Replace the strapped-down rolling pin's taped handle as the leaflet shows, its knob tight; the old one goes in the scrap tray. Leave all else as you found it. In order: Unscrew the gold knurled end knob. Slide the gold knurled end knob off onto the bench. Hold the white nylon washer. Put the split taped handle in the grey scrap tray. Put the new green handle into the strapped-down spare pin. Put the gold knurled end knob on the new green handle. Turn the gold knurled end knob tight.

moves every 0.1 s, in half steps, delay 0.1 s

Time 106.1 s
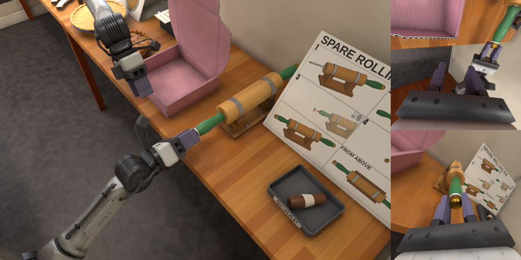C553 R496646359578500562540424449025e403668275 L461638388536582455551442436042e398593476

R501500502499500498509
hold
R500500500499500498500
R500500500495500496500
R499500498486500490500
R500500500458500468500
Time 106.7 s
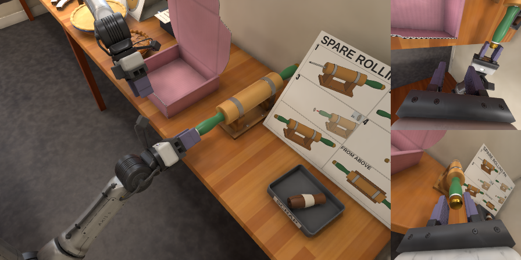C553 R496646359578500562539422451034e404668275 L461638388536582455551442436042e398593476

R500500500429500445500e540486457
R502500499413500432500
R502498499410500431500
R500500500411500433500e562470449
R498500501410498431500
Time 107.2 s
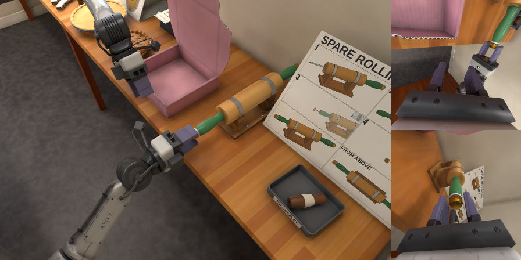C553 R496646359579500562490401513034e416663263 L461638388536582455551442436042e398593476

R502500499410498431500
R502498499412500430500e569458459
R500500500412500430500
R500500500411500433500
R500500500411500433500e568452474
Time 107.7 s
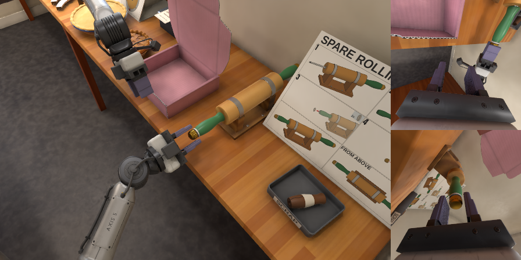C553 R496646359578500562442463573034e434653253 L461638388536582455551442436042e398593476

R501500502410500431500
R501500502410500431500
R500500500410500431500e554454489
R498500501411500433500
R500500500411500433500
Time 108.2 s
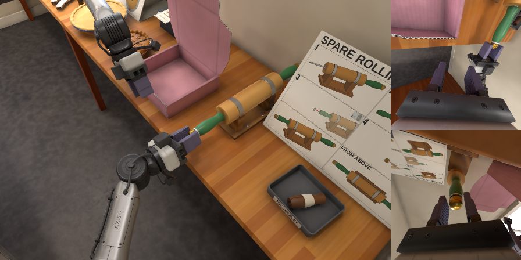C553 R496646359579500562451560563034e448641249 L461638388536582455551442436042e398593476

R500500500410498431500e542460497
R500500500410498431500
R501498502410500431500
R501500502410500431500e533466506
R498500501410500431500
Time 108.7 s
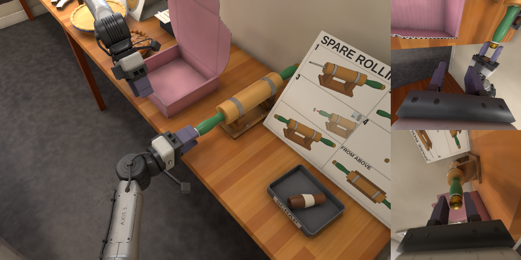C553 R496646359579500562505600493034e458632250 L461638388536582455551442436042e398593476

R500500500412500430500e532466507
R500500500410500431500
R502500499410500431500
R500500500410500431500e529468509
R500500500410500431500
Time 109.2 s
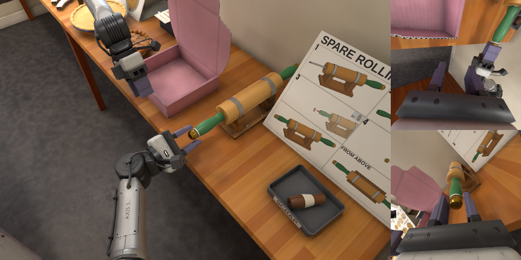C553 R496646359579500562555545430034e465623252 L461638388536582455551442436042e398593476

R501500502410500431500
R501500502410500431500e525468514
R500500500410498431500
R500498500410498431500
R500500500409500430500e525468519
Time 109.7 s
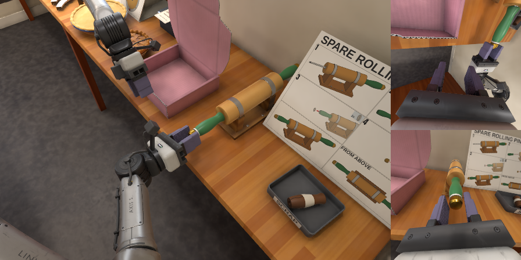C553 R496646359578500562553447434034e472615255 L461638388536582455551442436042e398593476

R500500500417500434500
R501500502446500458500
hold
hold
hold
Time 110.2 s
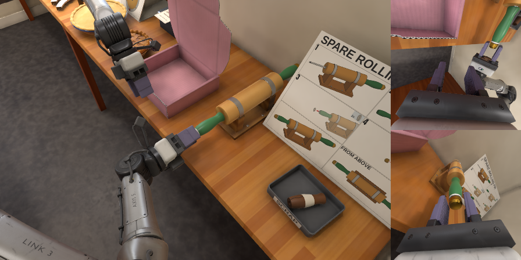C553 R496646359578500562524408469034e475611258 L461638388536582455551442436042e398593476

R500500500500500500467
hold
hold
hold
hold
hold
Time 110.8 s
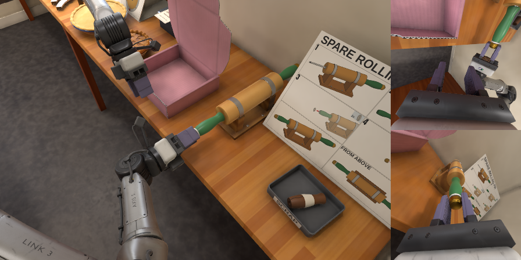C553 R496646359578500562524408469024e475611258 L461638388536582455551442436042e398593476

R500500500520500515500
R500500500553500541500
R500500500580500561500e481526484
R500500500588500570500
R500500500588500570500
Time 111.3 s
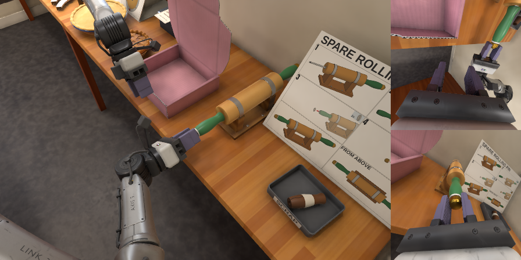C553 R496646359578500562553447434024e471616255 L461639388536582455551442436042e398593476

R500500500590500569500e475530486
R500500500590500569500
R500500500590500569500
R500500500590500569500e476530490
R500500500588500570500
